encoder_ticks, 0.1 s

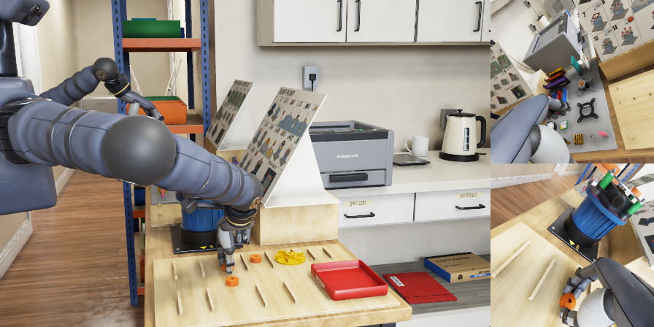R joints 99 79 -123 112 118 -39 -58, 425 -292 24, 1 4 -100, 36 93 4, 18, tips 15 29 124, 24 62 125, 6 63 125, -10 43 56, -22 42 51. L joints 66 71 -41 126 70 -91 47, 471 305 240, 0 0 -100, -100 0 0, 96, tips 15 12 123, 21 -106 124, 4 -106 125, -13 -107 122, -28 -104 102. Torso joints 634. Base. Camera -62 -1149 446, 52 83 -20, 85 -53 -1
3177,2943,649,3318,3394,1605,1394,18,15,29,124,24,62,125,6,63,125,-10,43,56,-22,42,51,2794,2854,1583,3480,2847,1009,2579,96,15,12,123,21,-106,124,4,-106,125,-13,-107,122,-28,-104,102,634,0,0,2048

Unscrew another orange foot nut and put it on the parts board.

3176,2942,649,3318,3394,1605,1392,4,16,41,121,23,55,123,6,58,124,-10,44,56,-21,41,51,2795,2854,1583,3480,2846,1009,2579,96,15,12,123,21,-106,124,4,-106,125,-13,-107,122,-28,-104,102,634,0,0,2048
